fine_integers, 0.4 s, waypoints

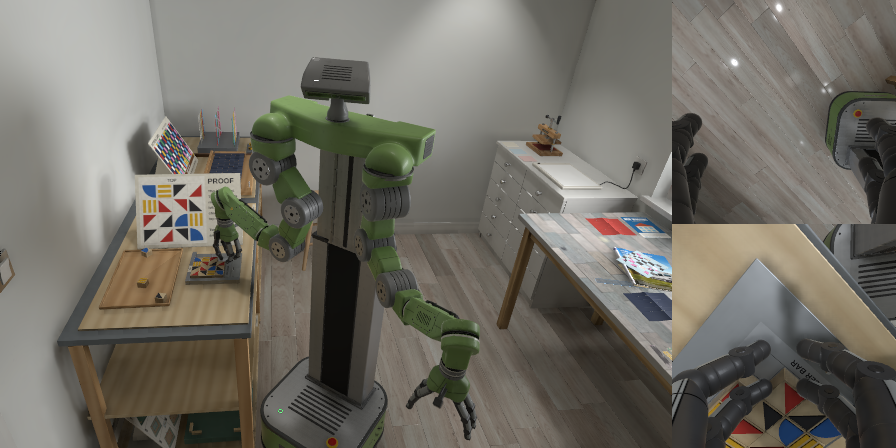R 69 -438 53, 0 0 -100, 10 99 0, 20, tips 18 -18 147, 18 18 146, -18 18 146, -18 -18 147. L 346 532 140, 0 0 -100, 0 -100 0, 126, tips 18 74 147, 18 -74 147, -18 -74 147, -18 74 147. Base. Camera 1140 672 1094, -74 -44 -50, -53 84 5
6918,-43841,5332,-1603,-31349,39,1968,1836,-1777,14656,1842,1791,14633,-1842,1781,14636,-1842,-1822,14703,34632,53222,14048,31403,2,-30,12610,1843,7400,14657,1842,-7407,14654,-1842,-7407,14654,-1842,7408,14654,0,0,0

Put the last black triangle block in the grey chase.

10343,-44359,6374,831,-31067,-159,2151,1835,-1873,14654,1842,1906,14633,-1842,1908,14637,-1842,-1930,14721,34641,53165,14080,31412,5,-19,12610,1843,7400,14657,1842,-7407,14654,-1842,-7407,14654,-1842,7408,14654,7,25,5
